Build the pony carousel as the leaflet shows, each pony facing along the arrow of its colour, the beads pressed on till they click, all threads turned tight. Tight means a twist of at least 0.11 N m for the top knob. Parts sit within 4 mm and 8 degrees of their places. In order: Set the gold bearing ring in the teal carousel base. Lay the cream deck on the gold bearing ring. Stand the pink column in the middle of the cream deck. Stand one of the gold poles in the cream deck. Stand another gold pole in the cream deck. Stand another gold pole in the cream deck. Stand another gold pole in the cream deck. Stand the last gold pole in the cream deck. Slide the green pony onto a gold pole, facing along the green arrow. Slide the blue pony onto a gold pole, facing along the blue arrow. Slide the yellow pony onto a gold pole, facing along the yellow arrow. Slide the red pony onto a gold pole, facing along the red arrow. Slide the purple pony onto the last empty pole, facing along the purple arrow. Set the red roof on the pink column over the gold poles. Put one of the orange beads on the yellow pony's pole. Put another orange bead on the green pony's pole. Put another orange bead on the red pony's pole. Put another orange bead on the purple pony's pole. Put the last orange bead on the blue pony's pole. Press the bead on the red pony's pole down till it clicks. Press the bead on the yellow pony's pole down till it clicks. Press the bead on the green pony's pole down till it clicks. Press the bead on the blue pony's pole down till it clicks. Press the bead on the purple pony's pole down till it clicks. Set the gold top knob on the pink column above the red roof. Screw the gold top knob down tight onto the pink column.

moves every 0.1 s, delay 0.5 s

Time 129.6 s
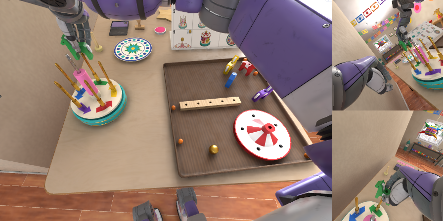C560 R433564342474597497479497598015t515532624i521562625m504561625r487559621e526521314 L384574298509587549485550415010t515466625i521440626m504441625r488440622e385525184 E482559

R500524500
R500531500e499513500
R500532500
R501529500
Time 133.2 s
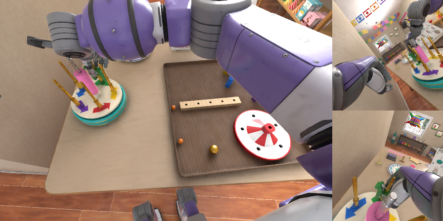C560 R436584342475597502501498600037t515521625i521573625m504573626r487573621e524532313 L384574298509587549485550415010t515466625i521440626m504441625r488440622e385525184 E482559

R548495504499490500500e556498510
R553503505499488500500e563502506
R556510505499487499500e564506501
R557511505500487500500e565506495
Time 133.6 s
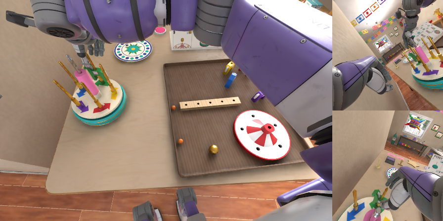C560 R440572342474597502498498600045t515517625i521577625m504577626r487577621e529525315 L384575298509587549485550415010t515466625i521440626m504441625r488440622e385525184 E482559

R557511505499488500500e565506489
R556510505499488500500e559504485
R556510506499487500500e558504480
R556510505499487500500e555504476
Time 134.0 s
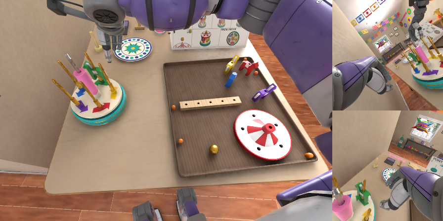C560 R461571344475597497482498598045t515517625i521577625m504577626r487577621e554525318 L384574298509587549485550415010t515466625i521440626m504441625r488440622e385525184 E482559

R555508505500488500500e548502474
R554511505499488499500e545502472
R555510505499488500500e540499471
R556510506499488500500
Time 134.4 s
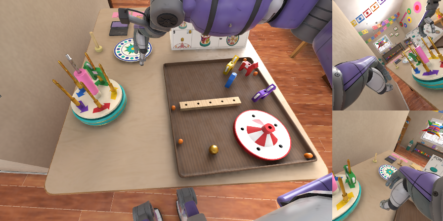C560 R484576346476597492465499593045t515517625i521577625m504577626r487577621e580527312 L384574298509587549485550415010t515466625i521440626m504441625r488440622e385525184 E482559

R556509505500487500500
R555509505500487499500
R556510505500487499500
R555510505500487500500
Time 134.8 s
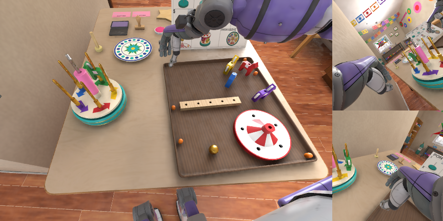C560 R507580348478597488449499586045t515517625i521577625m504577626r487577621e599528301 L384574298509587549485550415010t515466625i521440626m504441625r488440622e385525184 E482559

R555510505499487500500
R555510505499487500500
R556510505500487499500
R554510505500488499500
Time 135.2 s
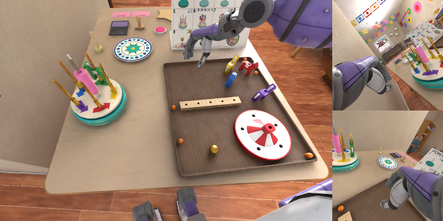C560 R531584351480597484434499575045t515517625i521577625m504577626r487577621e610529290 L384574298509587549485550415010t515466625i521440626m504441625r488440622e385525184 E482559

R551509504500488499500
R543510503500490500500
R528513503500493500500e496501505
R515514502500496499500
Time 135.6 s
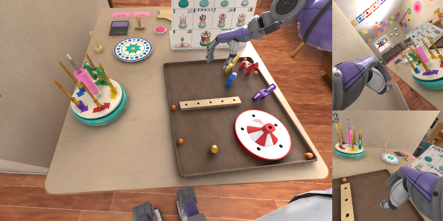C560 R554588353483597480422500562045t515517625i521577625m504577626r487577621e614530284 L384574298509587549485550415010t515466625i521440626m504441625r488440622e385525184 E482559

R506508501
hold
hold
hold
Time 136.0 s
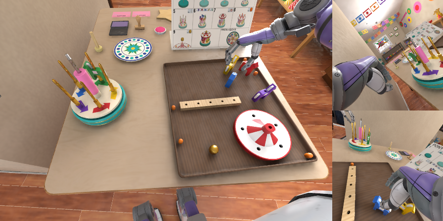C560 R572592355486597478414499551045t515517625i521577625m504577626r487577621e614531285 L384574298509587549485550415010t515466625i521440626m504441625r488440622e385525184 E482559

R499507500t500507500i500496500m500495500r500496500
R500513500t500508500i500495500r500495500
R500518500i500495500m500494500r500495500
R500519500t500506500i500495500m500494500r500495500
R500519500t500505500i500495500m500494500r500495500
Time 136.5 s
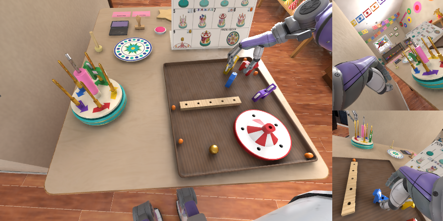C560 R573594355487597478413500550045t515517625i521577625m504577626r487577621e613531286 L384574298509587549485550415010t515466625i521440626m504441625r488440622e385525184 E482559

R500516500t500505500i500495500m500494500r500495500
R500511500t500505500i500495500m500494500r500495500
R500507500t500505500i500495500m500494500r500495500
R500504500t500505500i500495500m500494500r500495500
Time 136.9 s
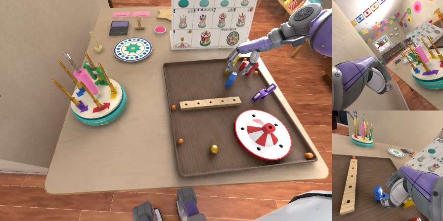C560 R573601355487597478413500550030t515525625i521571625m504570626r487571621e612533287 L384574298509587549485550415010t515466625i521440626m504441625r488440622e385525184 E482559

Rt500500499i500495500m500499499r500495500
Rt501509497i500496499m500497498r500494500
Rt502518494i500493497m500495497
Rt502525492i499490496m500494498r501497499
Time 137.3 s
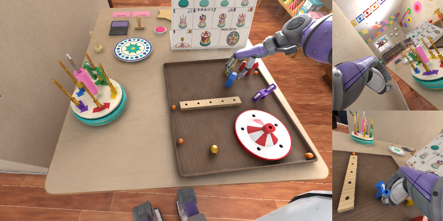C560 R573606355487597478413500550018t515531625i521565625m504563626r487565621e611535288 L384574298509587549485550415010t515466625i521440626m504441625r488440622e385525184 E482559

Rt501523492r501496499
R500497500i500488496m501494498
R500495500m501493497r500497499
R500492500t500521492r500496498
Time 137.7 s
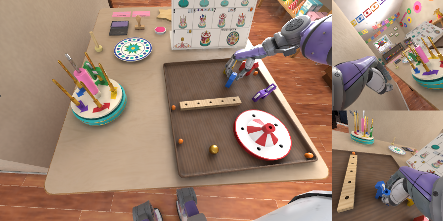C560 R573606355487597478413500550016t516531624i521563625m504561625r487559622e611535288 L384574298509587549485550415010t515466625i521440626m504441625r488440622e385525184 E482559

R500491500
R500489500
R500488500
R500491500
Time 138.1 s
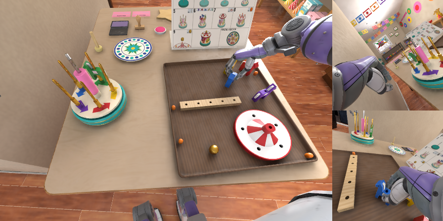C560 R573605355487597478413500550015t516533624i521563625m504561625r488559622e611535288 L384574298509587549485550415010t515466625i521440626m504441625r488440622e385525184 E482559

hold
hold
hold
R489497502500499500500
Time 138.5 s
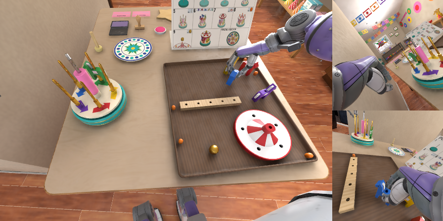C560 R573601355487597478413500550015t516533624i521563625m504561625r487559621e612534287 L384574298509587549485550415010t515466625i521440626m504441625r488440622e385525184 E482559

R476493504
R463488506500498500500
R455485506500498500500e489496515
R449483507500497501500e486495517
R448482506
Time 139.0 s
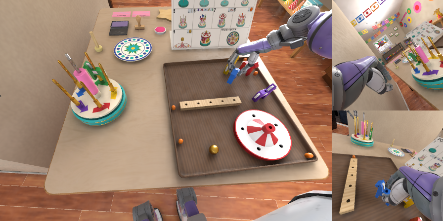C560 R573600355487597478413500550015t516533624i521563625m504561625r487559621e612533287 L384574298509587549485550415010t515466625i521440626m504441625r488440622e385525184 E482559

R448483504500498500500
R447482503500497500500
R446482502500497501500t499521492i499488496m500494498
R447482501501498501500e478493519
